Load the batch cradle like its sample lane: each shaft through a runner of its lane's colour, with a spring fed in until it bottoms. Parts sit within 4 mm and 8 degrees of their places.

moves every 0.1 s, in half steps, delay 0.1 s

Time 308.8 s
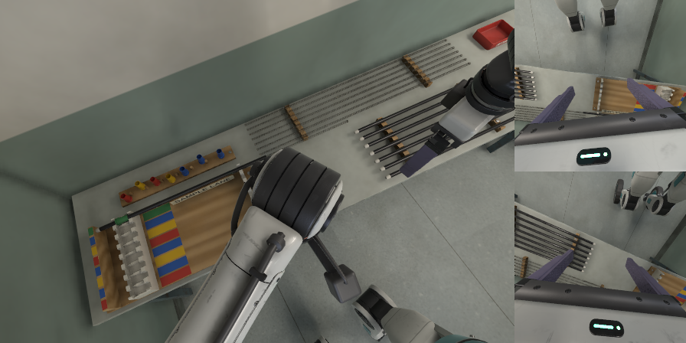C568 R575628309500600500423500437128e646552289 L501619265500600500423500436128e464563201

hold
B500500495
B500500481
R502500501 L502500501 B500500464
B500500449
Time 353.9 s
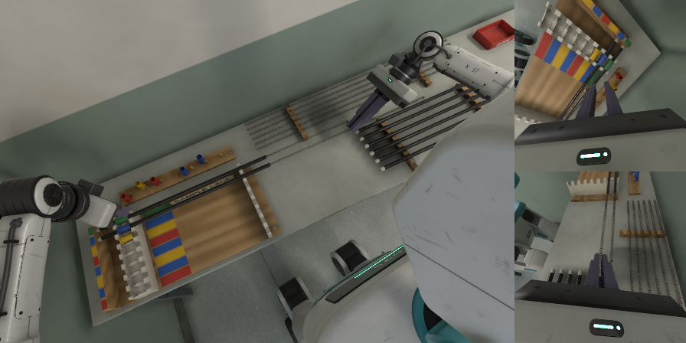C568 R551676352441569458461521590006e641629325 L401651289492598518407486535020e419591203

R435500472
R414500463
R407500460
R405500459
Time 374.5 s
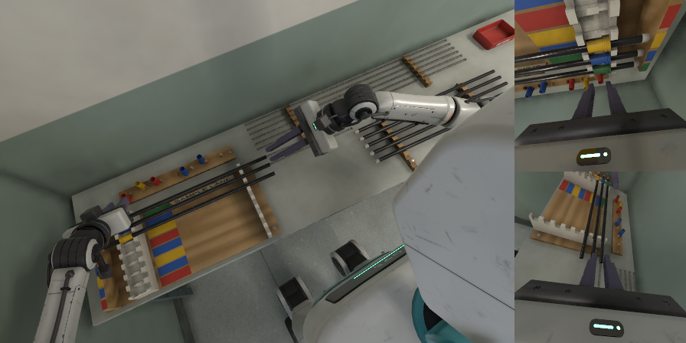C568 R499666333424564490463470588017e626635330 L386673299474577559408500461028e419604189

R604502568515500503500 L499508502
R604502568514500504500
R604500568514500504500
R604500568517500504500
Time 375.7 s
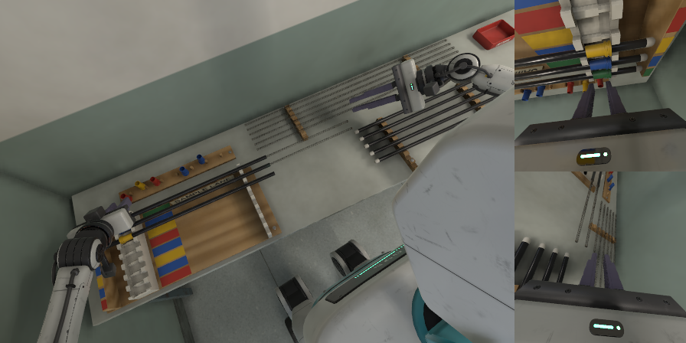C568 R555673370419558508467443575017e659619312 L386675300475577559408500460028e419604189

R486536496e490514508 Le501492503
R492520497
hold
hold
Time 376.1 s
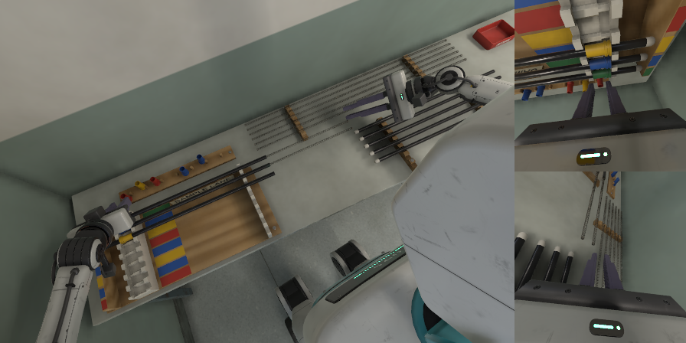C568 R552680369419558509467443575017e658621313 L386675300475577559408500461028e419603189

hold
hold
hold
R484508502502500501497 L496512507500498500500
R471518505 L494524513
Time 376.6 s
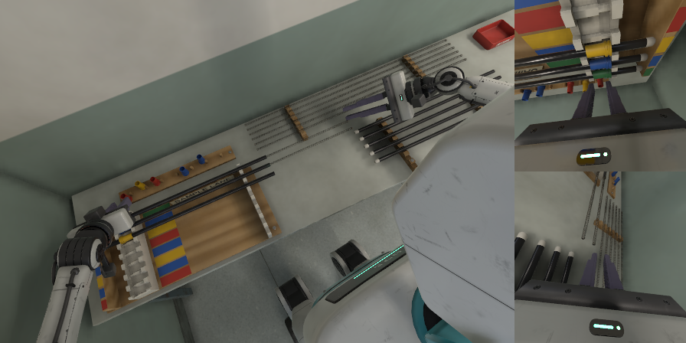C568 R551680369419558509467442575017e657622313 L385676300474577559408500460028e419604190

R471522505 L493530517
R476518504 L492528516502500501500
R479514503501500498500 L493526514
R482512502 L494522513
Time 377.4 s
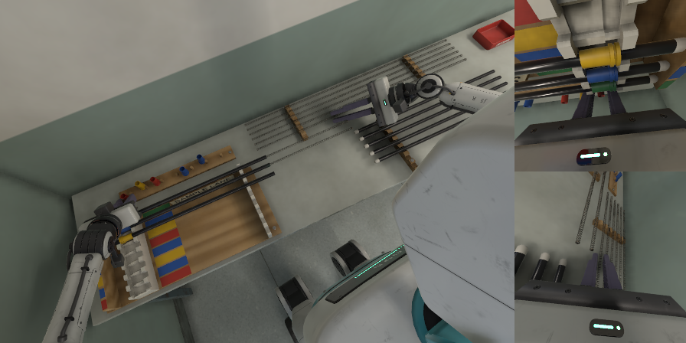C568 R543685370419558509467442575014e653628316 L383685306474576559408500460028e418606198

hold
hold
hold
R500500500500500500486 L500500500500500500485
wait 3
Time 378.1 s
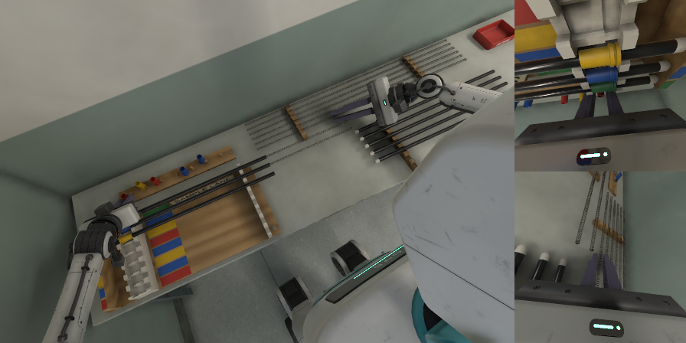C568 R543685370419558509467442575006e653628316 L383685306474576559408500460016e418606198

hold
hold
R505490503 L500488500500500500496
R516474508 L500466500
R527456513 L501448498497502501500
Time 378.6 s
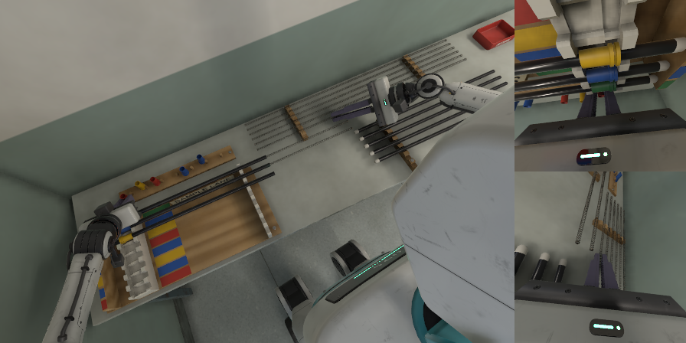C568 R544684371419558509467442575006e654626316 L383683306474576559408500460016e418605197

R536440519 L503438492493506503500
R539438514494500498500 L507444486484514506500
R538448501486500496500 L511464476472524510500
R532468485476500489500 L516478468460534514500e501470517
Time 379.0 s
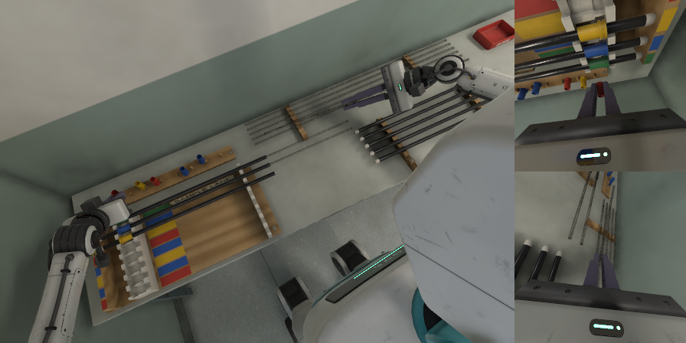C568 R552671374420559507467445577006e657619314 L384671303475581554406493468016e418602195

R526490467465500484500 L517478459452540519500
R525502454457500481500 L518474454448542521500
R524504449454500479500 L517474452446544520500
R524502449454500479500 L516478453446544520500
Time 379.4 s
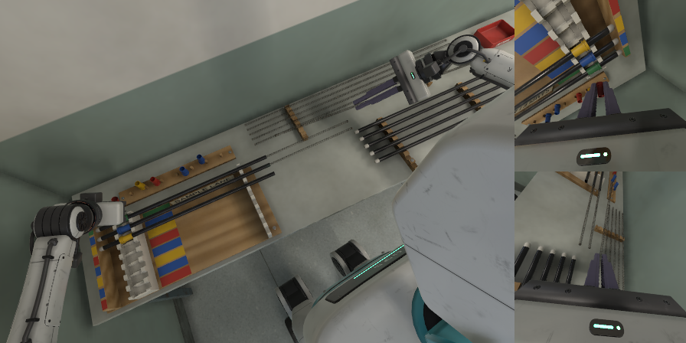C568 R558669366427568490462473588006e655619316 L388666294476592530404474504016e419595201

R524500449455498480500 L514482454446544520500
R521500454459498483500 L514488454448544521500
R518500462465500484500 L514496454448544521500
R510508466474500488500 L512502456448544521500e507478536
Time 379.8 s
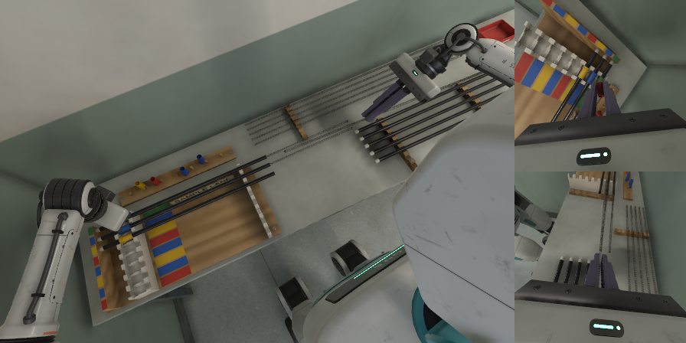C568 R563669355438571466460508591006e652621319 L391662283466594501417470548016e420590209

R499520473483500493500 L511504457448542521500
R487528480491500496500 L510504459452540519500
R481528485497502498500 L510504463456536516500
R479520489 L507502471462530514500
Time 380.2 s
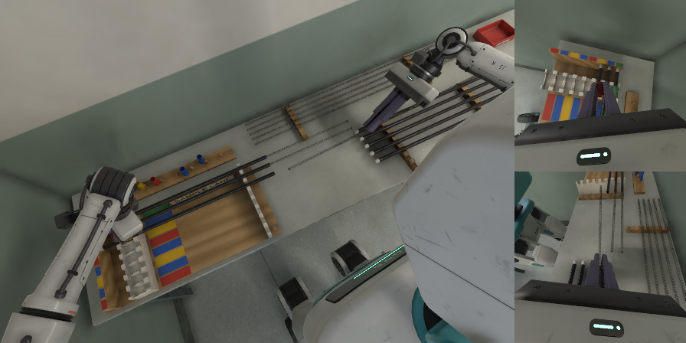C568 R562674350442569458460521589006e650623320 L394663274449584480442484580016e421587215

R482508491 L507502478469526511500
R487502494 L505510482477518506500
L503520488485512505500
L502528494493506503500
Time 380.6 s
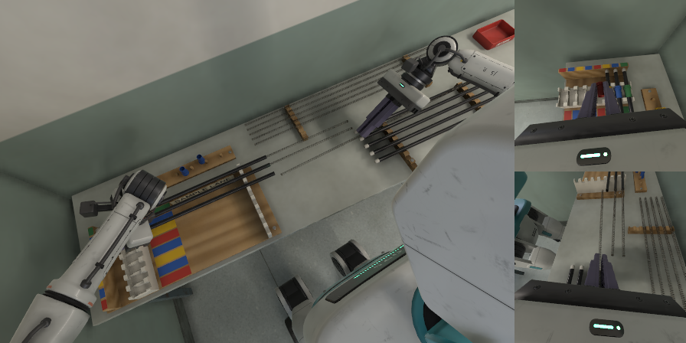C568 R559675348441569458461521590006e649624321 L395664269439574473458499591016e422588219

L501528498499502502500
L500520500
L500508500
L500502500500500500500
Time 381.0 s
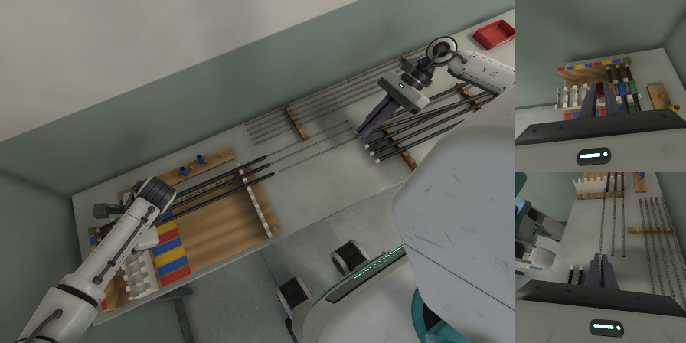C568 R559675348441569458461521590006e649624321 L395669269438573473460500592016e421590220

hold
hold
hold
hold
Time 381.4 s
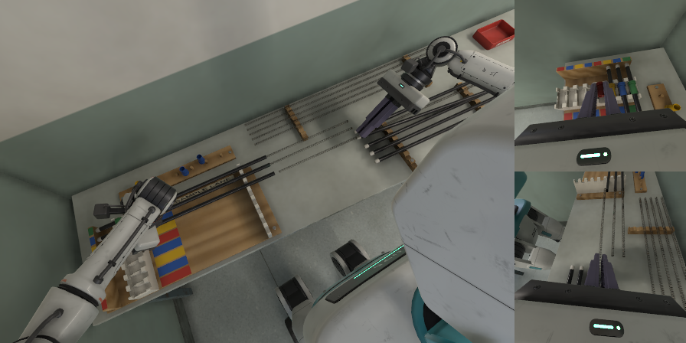C568 R559675348441569458461521590006e649624321 L395669269437573473460500592016e421590220

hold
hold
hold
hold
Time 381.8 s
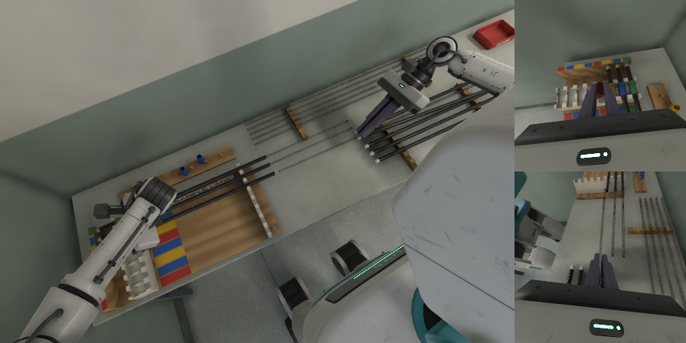C568 R559675348441569459461521590006e649624321 L395669269437573473460500592016e421590220

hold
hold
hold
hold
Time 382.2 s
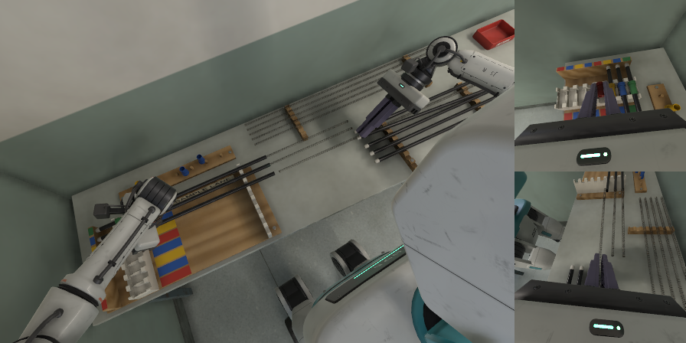C568 R559675348441569459461521590006e649624321 L395669269437573473460500592016e421590220

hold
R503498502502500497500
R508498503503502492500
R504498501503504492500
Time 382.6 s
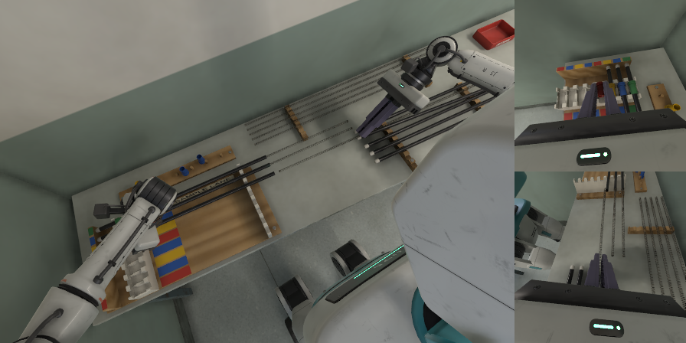C568 R560675348442571459462521590006e650623321 L395669269437573473460500592016e421590220

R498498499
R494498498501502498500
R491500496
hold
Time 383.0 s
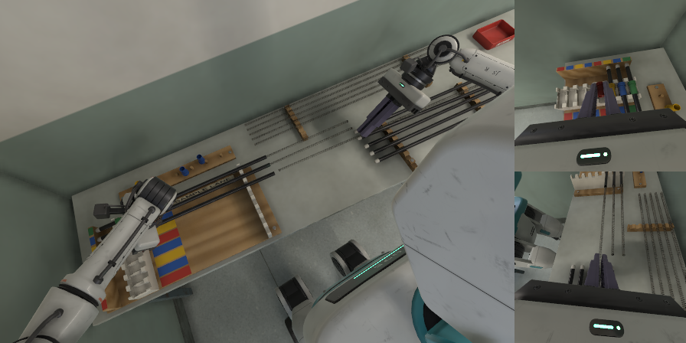C568 R559675348444573461464521591006e650623321 L395669269437573473460500592016e421590220

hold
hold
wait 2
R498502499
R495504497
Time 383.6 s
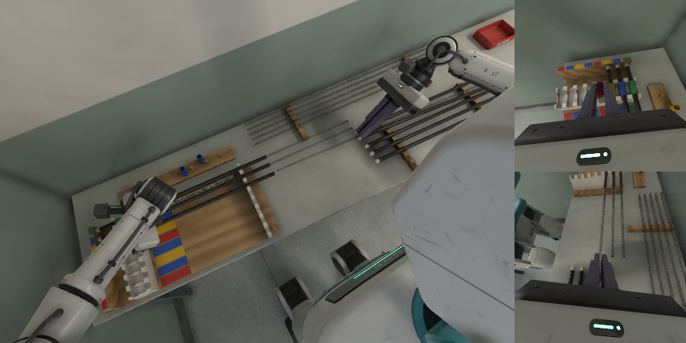C568 R559675348443573461464521591006e650623321 L395669269437573473460500592016e421590220

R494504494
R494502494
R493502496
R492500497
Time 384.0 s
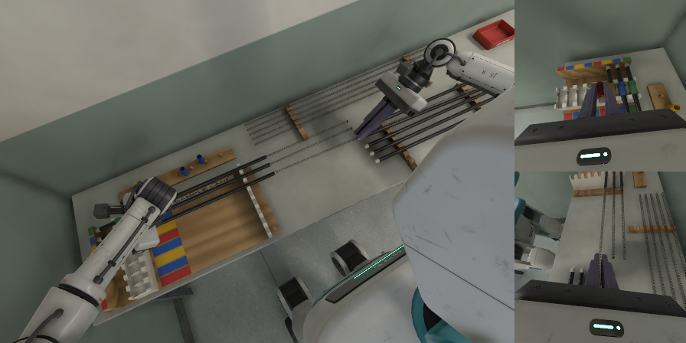C568 R557676347444573461464521591006e649623321 L395669269437573473460500592016e421590220

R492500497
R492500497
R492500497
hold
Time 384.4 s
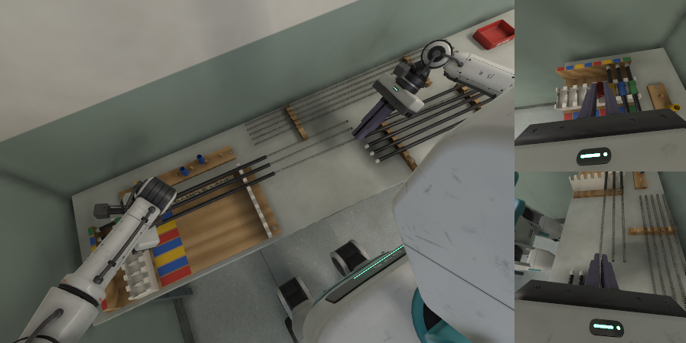C568 R555676346444573461464521591006e649624321 L395669269437573473460500592016e421590220

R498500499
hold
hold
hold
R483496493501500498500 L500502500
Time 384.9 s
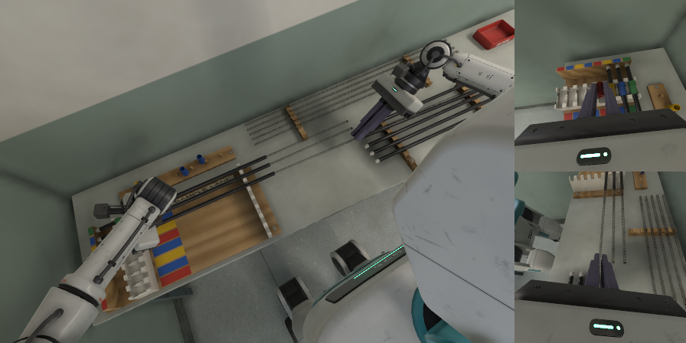C568 R555676346443573461464521591006e649624321 L395669269437573473460500592016e421590220

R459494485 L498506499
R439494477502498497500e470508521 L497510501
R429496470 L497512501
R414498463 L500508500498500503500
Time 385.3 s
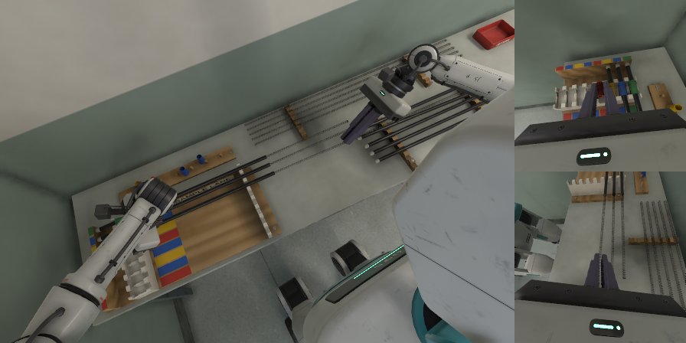C568 R543675341445575462464520591006e642626325 L395671269437573473460500592016e421590221

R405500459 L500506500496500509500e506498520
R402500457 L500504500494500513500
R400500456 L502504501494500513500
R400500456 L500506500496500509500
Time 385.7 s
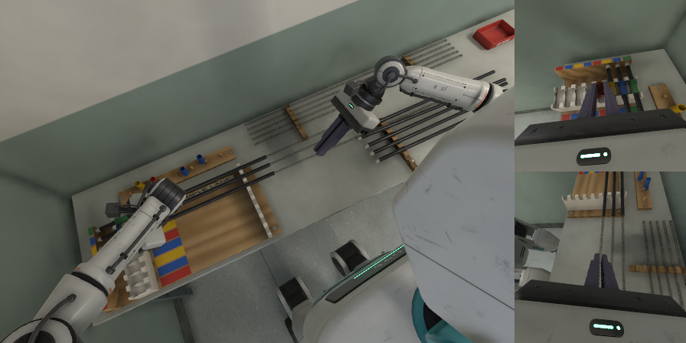C568 R521675331446575462464520591006e628632331 L395672269432566470460500592016e423591226

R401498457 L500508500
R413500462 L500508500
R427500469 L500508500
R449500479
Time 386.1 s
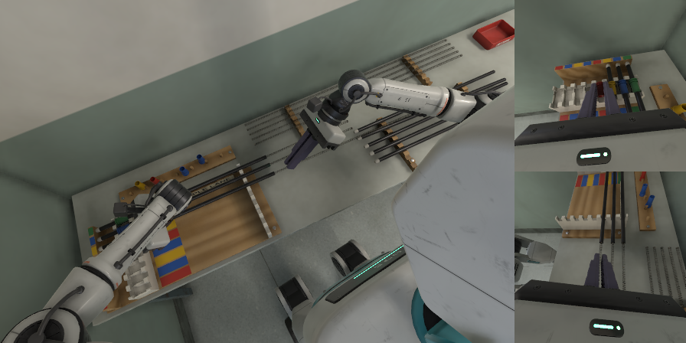C568 R502675323446575462464521591006e611635334 L395674269430565470460500592016e423592227

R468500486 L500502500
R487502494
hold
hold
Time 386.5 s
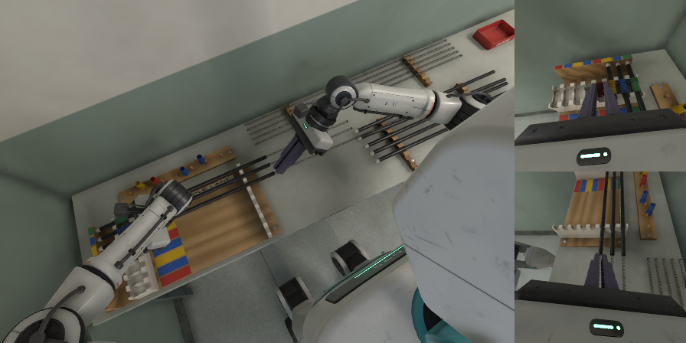C568 R498675321445574462464520591006e608636335 L395674269430565470460500592016e423592227

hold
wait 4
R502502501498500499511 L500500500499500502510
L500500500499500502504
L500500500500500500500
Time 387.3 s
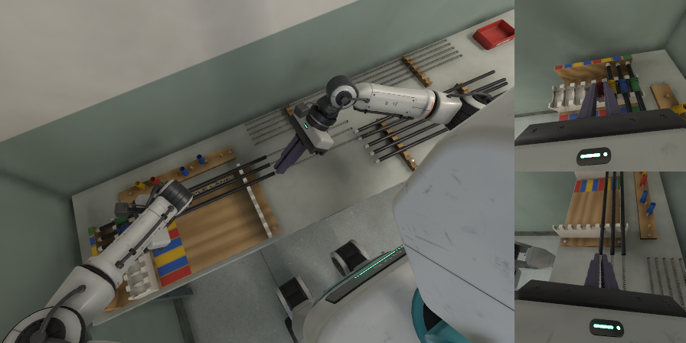C568 R498675321445574461464521591006e608636335 L395674269430564469460500592016e423592228

hold
hold
hold
hold
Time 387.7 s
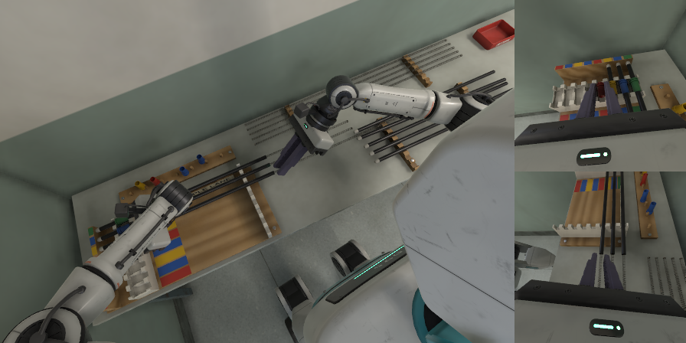C568 R498675321445574461464521591017e608636335 L395674268430565469460500592020e423592227

hold
R508498505 L501488503
R529500514 L501466503
R556500525 L502452504507496497500
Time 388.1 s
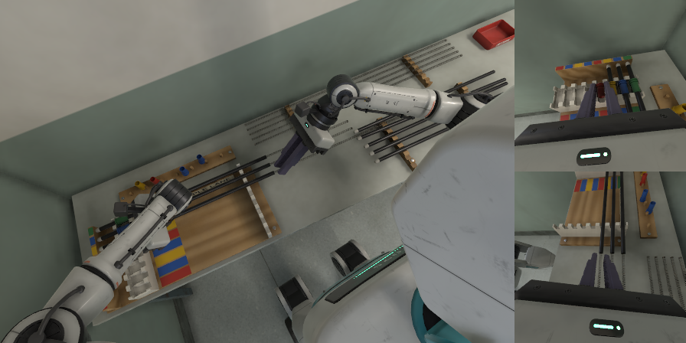C568 R501675323445574461464521591017e611635334 L395671269430565469460500592020e423590227

R578500534 L507450504514488490500
R591500540 L508460510525480480500
R595502541500500500500 L512472518538470472500
R595502541 L516478523545464467500e492492450
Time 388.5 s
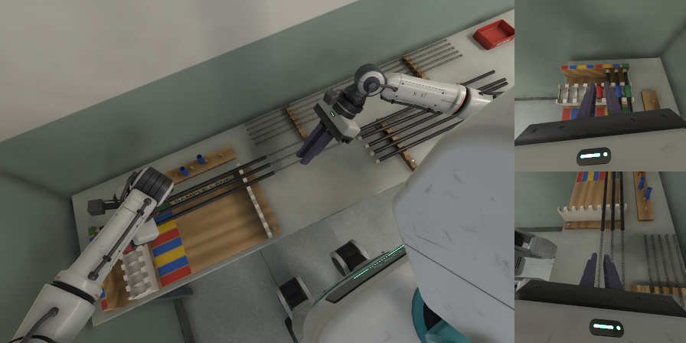C568 R520675331445574462464521591017e627632331 L397662271445579474446490584020e422587218

R595502541 L517478525546462466500
R595500541e563470477 L519476526546464466500
R595500541 L517476525545464467500
R589502539 L514478526541468470500
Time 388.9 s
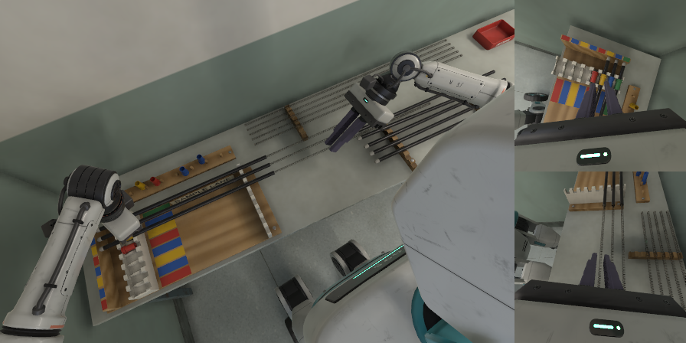C568 R541675340445574462464520591017e642627325 L401656277473596494421481559020e420588206

R578502534 L512480522535472475500
R559500527 L510482518528476480500
R538500515 L507486514523482484500
R519502508 L504490512518488488500
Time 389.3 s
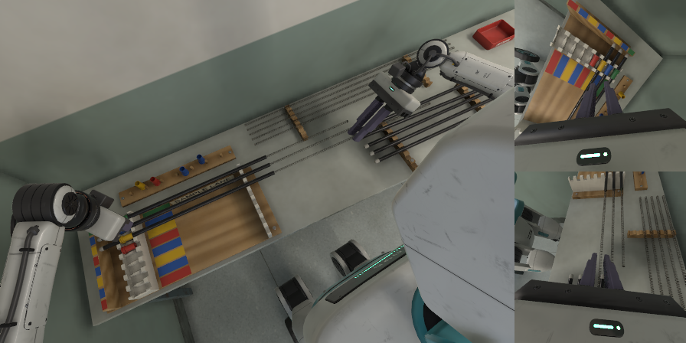C568 R555675346445574462464521591017e648623322 L403652281489598513409484539020e420591198

L503494507510492492500
R502500501 L502498504505496496500
hold
R500500500 L500500500
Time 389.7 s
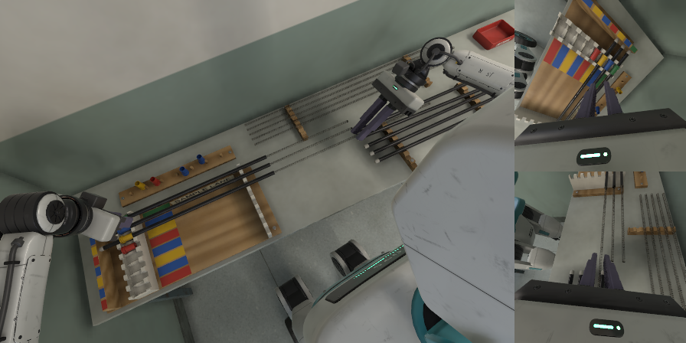C568 R556675347445574462464521591017e648623322 L404652282492598518407486534020e419592196

hold
L500500500500500500500
hold
hold
R498500499
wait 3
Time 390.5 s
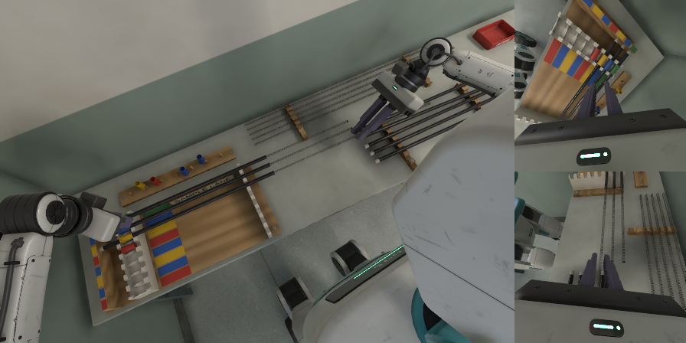C568 R556675346445574462464521591017e648623322 L404651282492598518407486534020e419592196

R500500500500500500483
hold
hold
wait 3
R491500496
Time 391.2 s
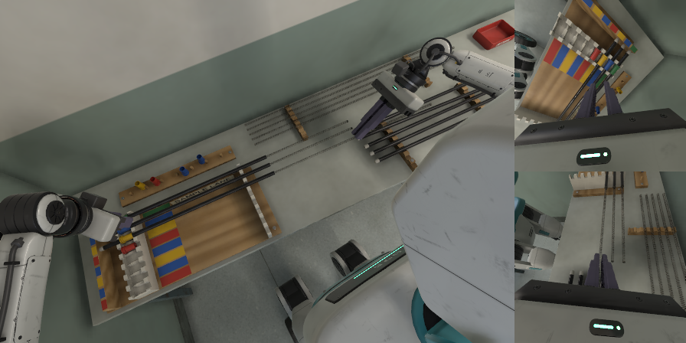C568 R556675346445574461464521591006e648623322 L404651282492598518407486534020e420592196

R472500489
R446500477
R422500466
R408500461
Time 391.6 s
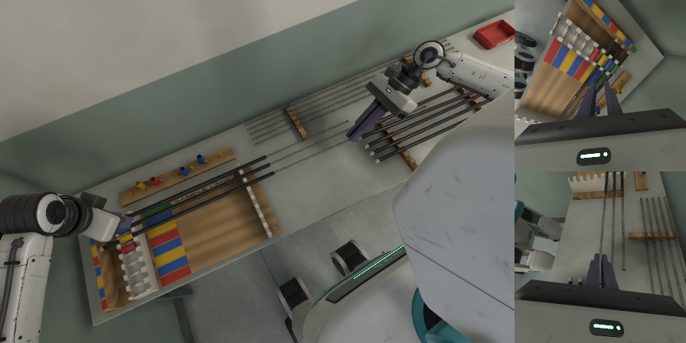C568 R547675343445574461464521591006e643626325 L404651282492598518407486534020e419592196

R405498459
R405498459
R405498459
R407500460e435514522
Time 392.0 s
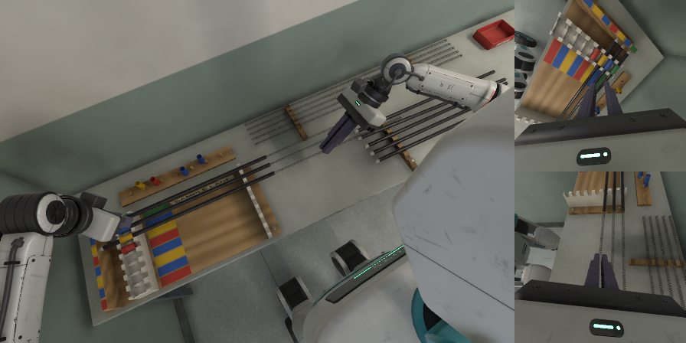C568 R526675333446574461464521591006e629632330 L404651282492598518407486534020e419592196

R407500460
R414498463
R429500470
R448498478
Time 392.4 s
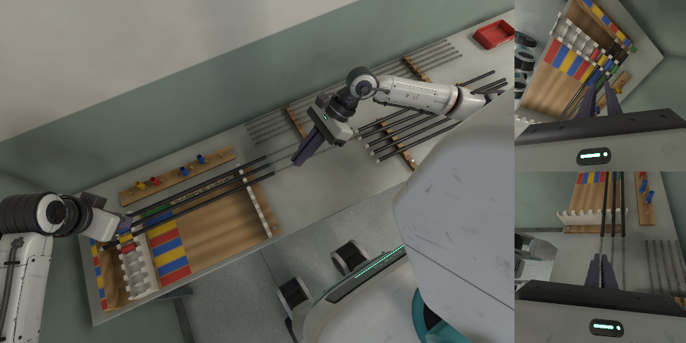C568 R506675325446574461464521591006e614634334 L404652282492598518407486534020e419591196

R463498483
R475500491
R483500493
R489500495
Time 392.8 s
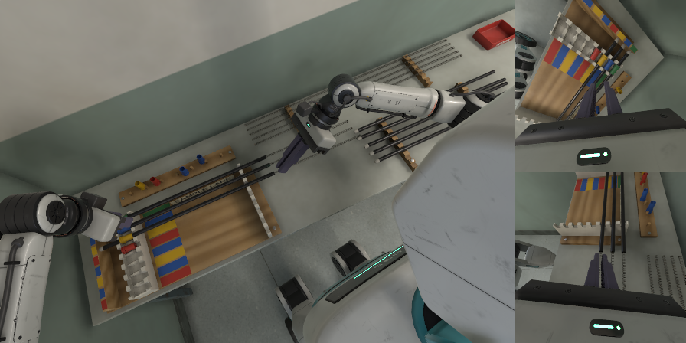C568 R498675321445574461464521591006e608635335 L404652282492598518407486535020e419591196

hold
hold
R500500500500500500511
hold
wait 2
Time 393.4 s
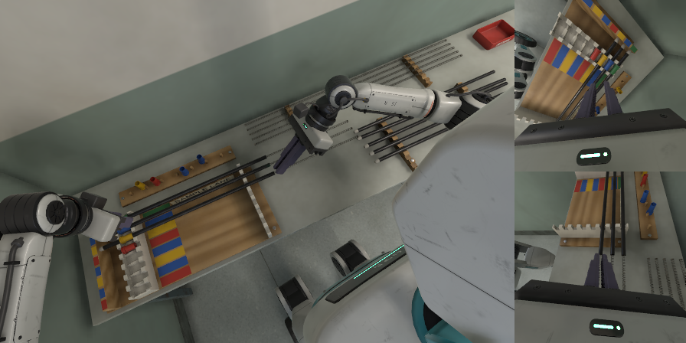C568 R498675321446574461464521591006e608635335 L404651282492598518407486534020e419592196

hold
hold
R502496501
R509482508
R522468517
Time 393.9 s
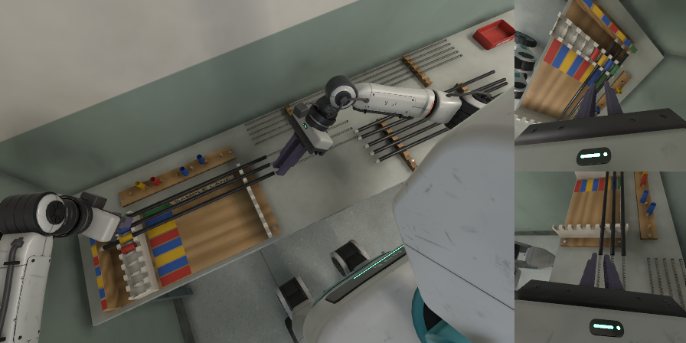C568 R498674321445574461464521591017e608634335 L404652282492598518407486534020e419592196

R543462526502500501500
R565462528501500503500
R588474529502500504500
R607492530504500505500
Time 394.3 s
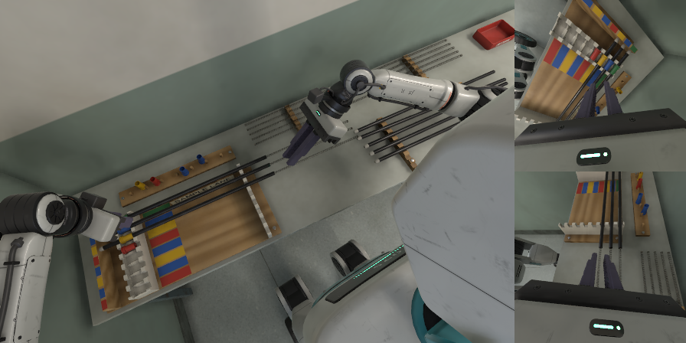C568 R509666327444574462464519591017e622630334 L404652282492598518407486535020e419592196

R616500528504498508500
R617498529504498508500
R617498529504498508500
R614498530506498506500
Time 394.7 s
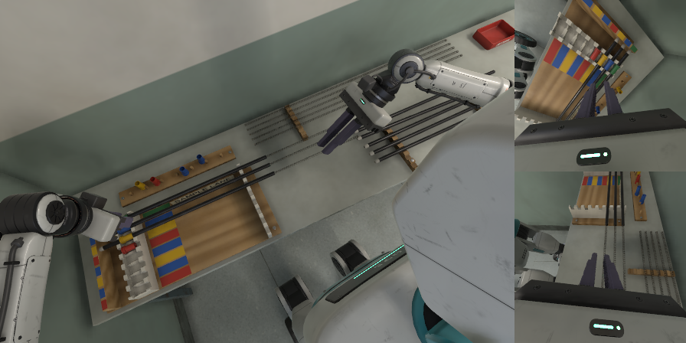C568 R535665334440572465463513592017e646624323 L404651282492598518407486535020e419592196

R614500530504498505500
R617500529504498505500
R617502529503498507500
R617506529504498508500
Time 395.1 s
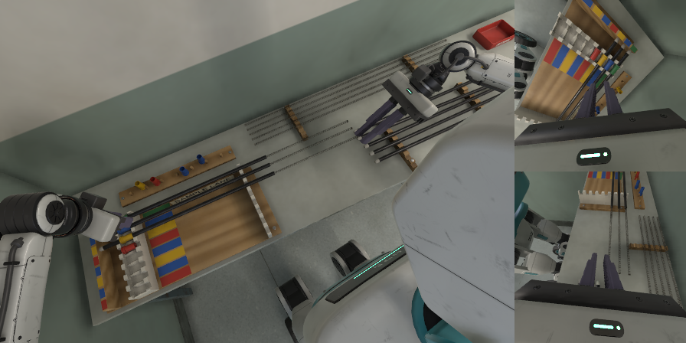C568 R561665340437570468462508592017e661611311 L404652282492598518407486535020e419592196

R616510528506498506500
R616514528504500505500
R615518525504498505500
R615522525504498505500
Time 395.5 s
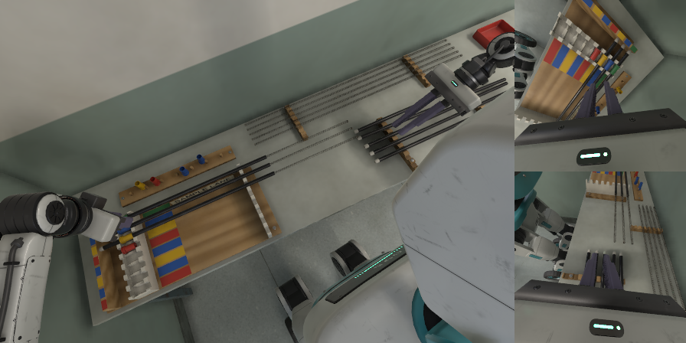C568 R587667347433568470461503592017e667600303 L404652282492598518407486534020e419592196

R615526525504498505500
R615528525505498503500
R611526525505498503500
R603526522504500505500
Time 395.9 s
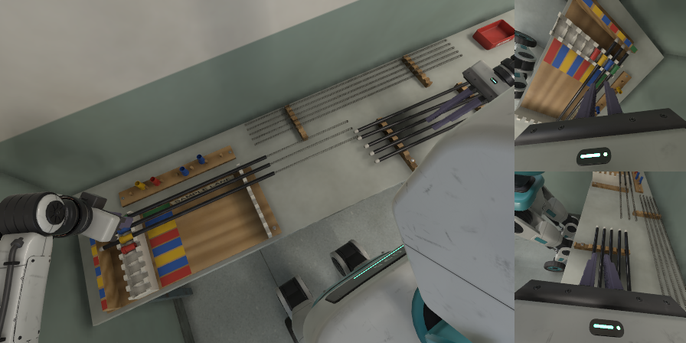C568 R613672352430566471460498592017e667600303 L404651282492598518407486535020e419592196

R586524518504500505500
R568520513
R546512511502498501500
R526508508
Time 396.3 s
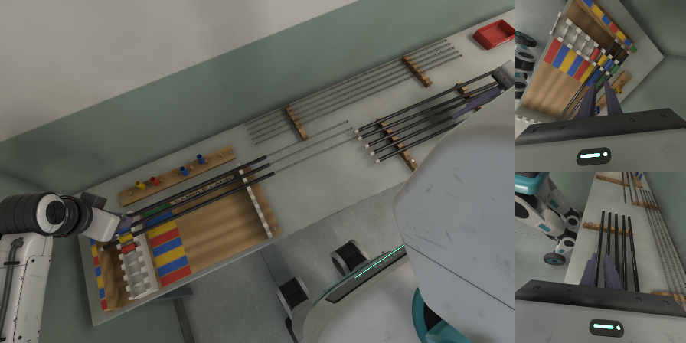C568 R631677356428564473461494592017e665607306 L404651282492598518407486534020e419592196

R511506502
hold
hold
R500500500
